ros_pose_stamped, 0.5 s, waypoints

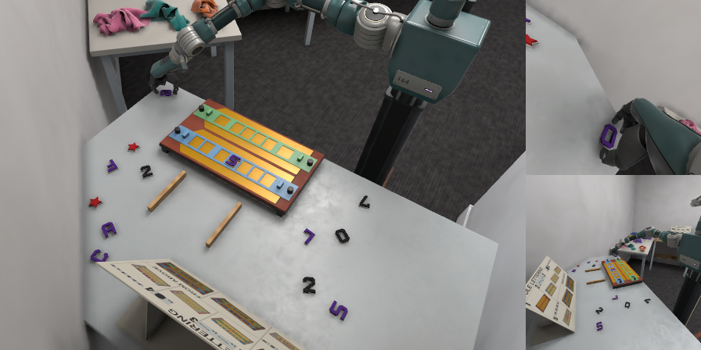R 358 -750 -21, 1 -1 -100, 55 -83 1, 32, tips 15 14 125, 15 79 125, 6 43 74, -10 40 66, -22 39 60. Base. Camera 1106 47 886, -54 -27 -79, -52 85 6
pose: {position: {x: 0.3584, y: -0.7498, z: -0.0206}, orientation: {x: 0.957, y: 0.289, z: 0.002, w: 0.004}}
gripper: {position: 0.0318}
thumb: {thumb_x: 0.0147, thumb_y: 0.0142, thumb_z: 0.1247}
index: {index_x: 0.0149, index_y: 0.0785, index_z: 0.1253}
middle: {middle_x: 0.0062, middle_y: 0.0434, middle_z: 0.0742}
ring: {ring_x: -0.0097, ring_y: 0.0403, ring_z: 0.0660}
little: {little_x: -0.0217, little_y: 0.0387, little_z: 0.0597}
base: {forward: 0.0000, left: 0.0000, turn_left: 0.000}

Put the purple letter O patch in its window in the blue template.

pose: {position: {x: 0.3584, y: -0.7497, z: -0.0204}, orientation: {x: 0.957, y: 0.289, z: 0.002, w: 0.004}}
gripper: {position: 0.0082}
thumb: {thumb_x: 0.0157, thumb_y: 0.0306, thumb_z: 0.1228}
index: {index_x: 0.0159, index_y: 0.0627, index_z: 0.1235}
middle: {middle_x: 0.0063, middle_y: 0.0433, middle_z: 0.0712}
ring: {ring_x: -0.0097, ring_y: 0.0403, ring_z: 0.0635}
little: {little_x: -0.0207, little_y: 0.0397, little_z: 0.0577}
base: {forward: -0.0002, left: -0.0001, turn_left: 0.000}
